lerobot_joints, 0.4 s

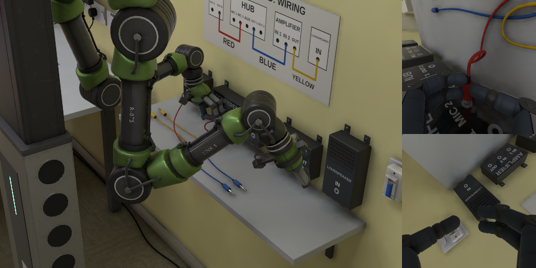R joints 42 -12 142 0 -98 -92, 410 -393 259, 72 22 -66, 23 82 53, 23, tips 0 -21 129, 12 19 131, -12 19 131. L joints 8 11 87 9 -90 -94, 566 163 74, 14 -74 -66, 6 67 -74, 3, tips 0 9 125, 12 -10 130, -12 -13 132. Torso joints 682. Base. Camera -520 -1276 1070, 50 71 -50, 82 -57 1
{"right_j1.pos": 41.8, "right_j2.pos": -11.7, "right_j3.pos": 142.2, "right_j4.pos": 0.3, "right_j5.pos": -97.9, "right_j6.pos": -92.1, "right_grip.pos": 18, "right_thumb_x.pos": 0.0, "right_thumb_y.pos": -20.7, "right_thumb_z.pos": 129.2, "right_index_x.pos": 11.5, "right_index_y.pos": 19.5, "right_index_z.pos": 130.5, "right_middle_x.pos": -11.5, "right_middle_y.pos": 19.5, "right_middle_z.pos": 130.5, "left_j1.pos": 7.7, "left_j2.pos": 11.2, "left_j3.pos": 86.7, "left_j4.pos": 9.1, "left_j5.pos": -90.4, "left_j6.pos": -94.1, "left_grip.pos": 2, "left_thumb_x.pos": 0.0, "left_thumb_y.pos": 8.8, "left_thumb_z.pos": 124.7, "left_index_x.pos": 11.5, "left_index_y.pos": -10.2, "left_index_z.pos": 130.1, "left_middle_x.pos": -11.5, "left_middle_y.pos": -12.6, "left_middle_z.pos": 131.7, "t1.pos": 682.4, "forward.pos": 0.0, "left.pos": 0.0, "turn_left.pos": 0.0}

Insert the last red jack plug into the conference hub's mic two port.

{"right_j1.pos": 41.5, "right_j2.pos": -11.6, "right_j3.pos": 142.0, "right_j4.pos": 0.1, "right_j5.pos": -97.9, "right_j6.pos": -91.9, "right_grip.pos": 18, "right_thumb_x.pos": 0.0, "right_thumb_y.pos": -20.9, "right_thumb_z.pos": 129.3, "right_index_x.pos": 11.5, "right_index_y.pos": 19.8, "right_index_z.pos": 130.7, "right_middle_x.pos": -11.5, "right_middle_y.pos": 19.8, "right_middle_z.pos": 130.7, "left_j1.pos": 7.6, "left_j2.pos": 13.1, "left_j3.pos": 84.3, "left_j4.pos": 9.1, "left_j5.pos": -89.7, "left_j6.pos": -93.9, "left_grip.pos": 0, "left_thumb_x.pos": 0.0, "left_thumb_y.pos": -10.9, "left_thumb_z.pos": 110.0, "left_index_x.pos": 11.5, "left_index_y.pos": 9.0, "left_index_z.pos": 116.8, "left_middle_x.pos": -11.5, "left_middle_y.pos": 9.1, "left_middle_z.pos": 116.4, "t1.pos": 682.5, "forward.pos": 0.1, "left.pos": 0.1, "turn_left.pos": 0.0}
